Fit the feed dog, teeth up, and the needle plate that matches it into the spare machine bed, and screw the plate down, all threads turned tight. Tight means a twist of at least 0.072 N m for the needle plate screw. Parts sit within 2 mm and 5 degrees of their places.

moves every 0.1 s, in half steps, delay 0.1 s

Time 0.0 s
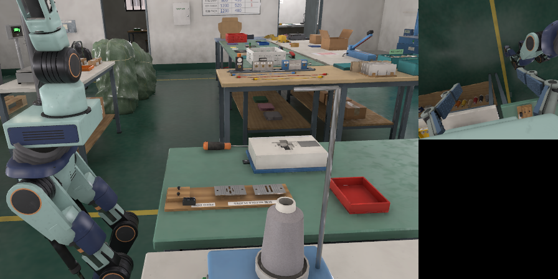C521 R376552392500600500491500600138e382448474

hold
B503498504
B509491515
B517483528
B525476539
B530473546
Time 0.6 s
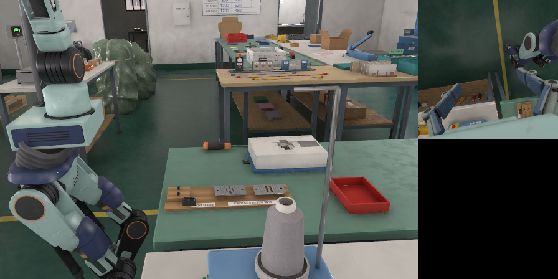C521 R391552387500600500484500599138e392448468

B531472548
B529473546
B524477539
B516485526
B508493512
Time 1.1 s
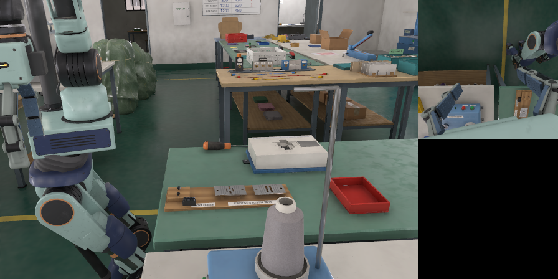C521 R423552379500600500469500595138e410448460

hold
hold
hold
hold
hold
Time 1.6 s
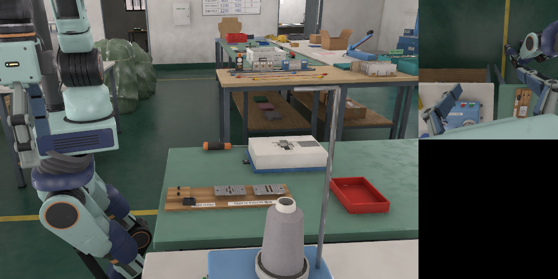C521 R425552379500600500468500595138e412448460

R513500513500494500460
R528500529500486500460
R549500547500476500460
R567500563500468500460
R581500577500462500460
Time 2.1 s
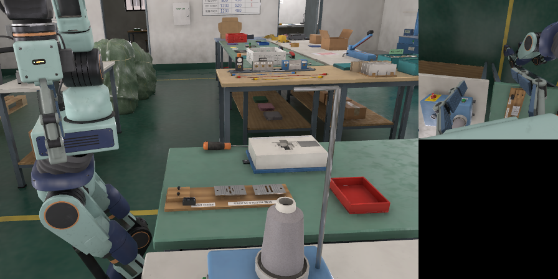C521 R433552387500600500456500590111e413447464

R586498584500460500460
R587500586500458500463
R588506587503456500500
R583526581503458500500
R579548574501458499500
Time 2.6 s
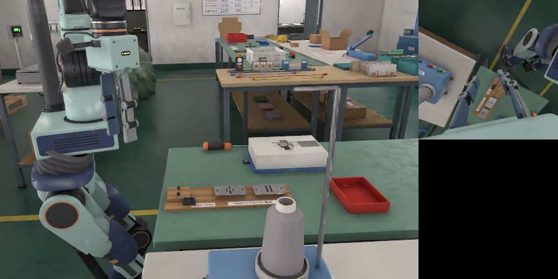C521 R456553409500600499425500566052e414444476

R567572563501458499500
R558590556501456499500
R550602549501456499500
R546604544501458499500e544520440
R542598540500462497500e546526438
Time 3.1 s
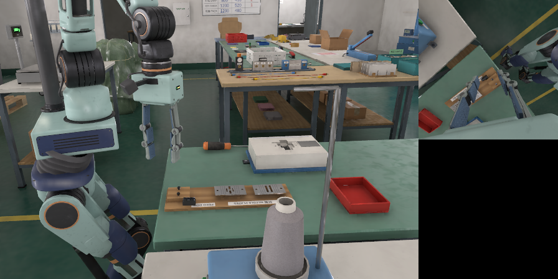C521 R474578427499600500404499528052e424448466

R541592539500464497500
R535576533500468497500
R525560526500476500500
R517542517500484500500
R511526511500490497500
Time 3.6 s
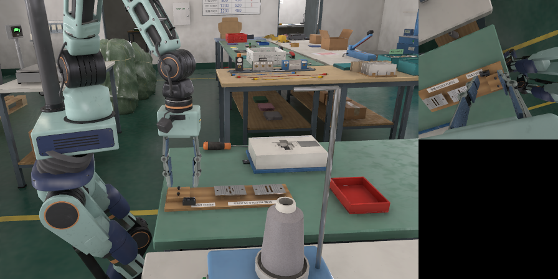C521 R482597435499600500400499502052e437455455

R506512506500494497500
R501502501500498500500
hold
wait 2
R500500500
hold
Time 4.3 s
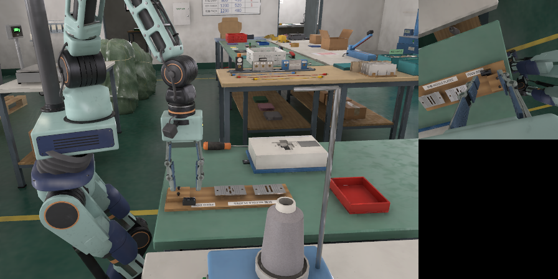C521 R483599435500600500400500499052e438456454

hold
R501514496500496500497
R503528494500492500500
R504536496500494500500
R503536497
R501530499499498499500
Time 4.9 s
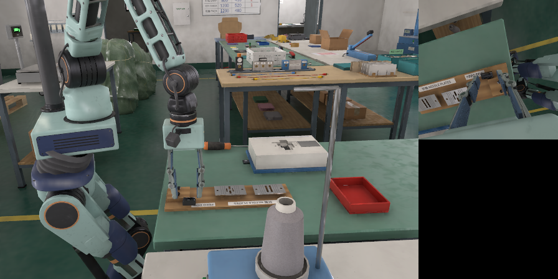C521 R484605434500600500400500495049e441459451

R500520500
R499510501
hold
hold
R500500500500500500460
R500500500500500500460
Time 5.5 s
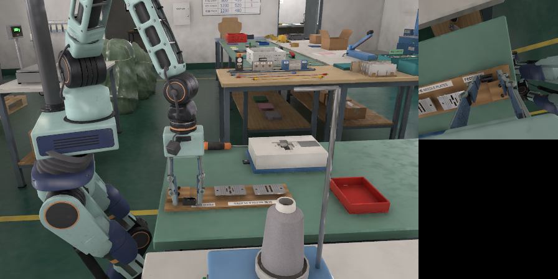C521 R484609434500600500400500495049e445461449

R500500500500500500460
R500500500500500500461
hold
hold
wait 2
R500482500
